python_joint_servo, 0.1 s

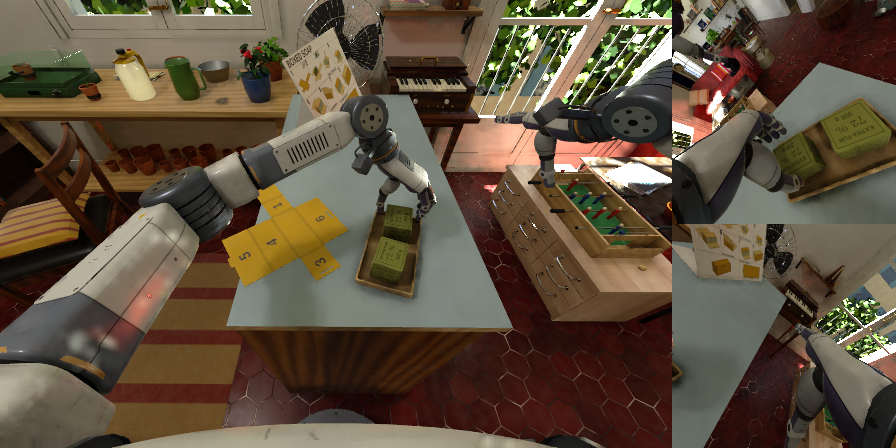R joints 93 76 -79 113 -113 65 -139, 567 -362 1042, 17 0 -98, 98 0 17, 96, tips -19 -24 108, 27 145 95, 4 153 102, -17 145 97, -39 125 83. L joints 78 3 -71 70 96 -74 -41, 525 -144 938, 0 0 -100, 24 97 0, 70, tips 15 -4 125, 21 -89 125, 4 -89 125, -12 -89 122, -27 -87 110. Torso joints 634. Base. Head 0 49. Camera 128 0 1343, 66 0 -75, 0 -100 0
right.servo_j([1.622, 1.327, -1.375, 1.966, -1.975, 1.142, -2.433])
right.gripper.move(0.096)
right.move_thumb(-0.019, -0.024, 0.108)
right.move_index(0.027, 0.145, 0.095)
right.move_middle(0.004, 0.153, 0.102)
right.move_ring(-0.017, 0.145, 0.097)
right.move_little(-0.039, 0.125, 0.083)
left.servo_j([1.362, 0.054, -1.244, 1.222, 1.677, -1.292, -0.724])
left.gripper.move(0.070)
left.move_thumb(0.015, -0.004, 0.125)
left.move_index(0.021, -0.089, 0.125)
left.move_middle(0.004, -0.089, 0.125)
left.move_ring(-0.012, -0.089, 0.122)
left.move_little(-0.027, -0.087, 0.110)
torso.move(0.634)
base.move(0.000, 0.000, 0.000)
head.move(0.001, 0.849)

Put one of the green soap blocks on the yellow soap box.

right.move_index(0.027, 0.146, 0.094)
left.servo_j([1.325, 0.057, -1.256, 1.222, 1.655, -1.267, -0.741])
left.gripper.move(0.057)
left.move_thumb(0.015, -0.013, 0.125)
left.move_index(0.021, -0.084, 0.126)
left.move_middle(0.004, -0.079, 0.125)
left.move_ring(-0.012, -0.084, 0.122)
left.move_little(-0.027, -0.086, 0.110)
